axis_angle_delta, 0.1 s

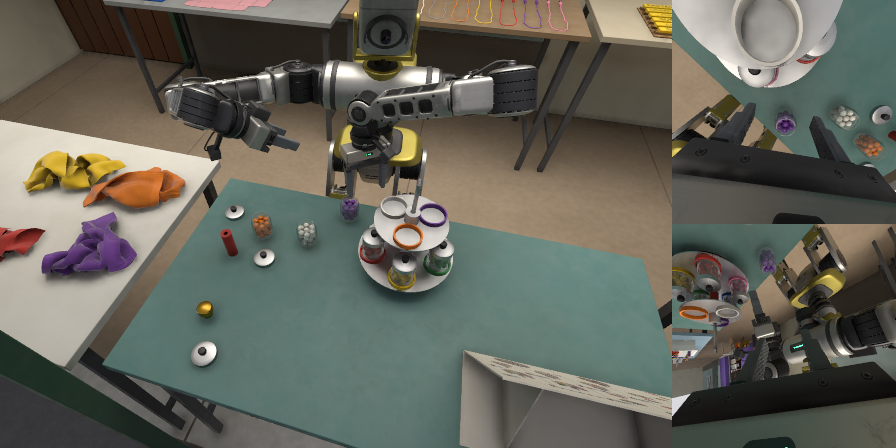R 332 -177 340, -55 53 -64, -69 -72 0, 46. L 276 -3 172, 13 7 -99, 49 -87 0, 76. Base. Camera 967 53 832, -64 -13 -76, -18 98 -2

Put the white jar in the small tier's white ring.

right position: -1.1 -3.7 1.4; rotation: -0.22 0.71 0.67 0.3
left position: 1.4 -3.0 -1.3; rotation: 0.08 -0.27 -0.96 7.8
base: 0.0 0.0 0.0
